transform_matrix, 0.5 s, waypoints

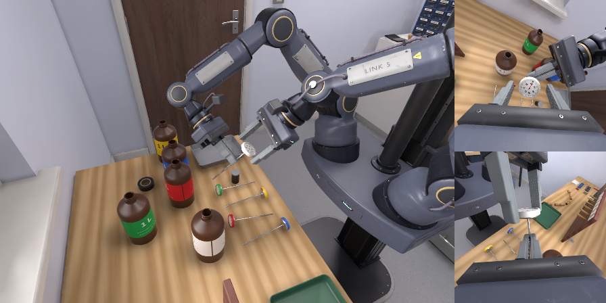R 485 -112 292, -38 71 -60, 73 63 27, 2. L 448 -90 336, 58 -29 -76, -2 -94 35, 68. Camera 714 366 764, -31 -70 -64, -91 40 0
right matrix: -0.566 0.729 -0.383 0.485 0.330 0.627 0.705 -0.112 0.755 0.273 -0.596 0.292; gripper: 0.002
left matrix: 0.812 -0.021 0.583 0.448 0.185 -0.938 -0.292 -0.090 0.553 0.345 -0.758 0.336; gripper: 0.068

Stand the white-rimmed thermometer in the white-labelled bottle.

right matrix: -0.566 0.729 -0.384 0.485 0.330 0.627 0.706 -0.112 0.755 0.273 -0.596 0.292; gripper: 0.000
left matrix: 0.813 -0.021 0.582 0.452 0.185 -0.939 -0.291 -0.092 0.553 0.344 -0.759 0.331; gripper: 0.027
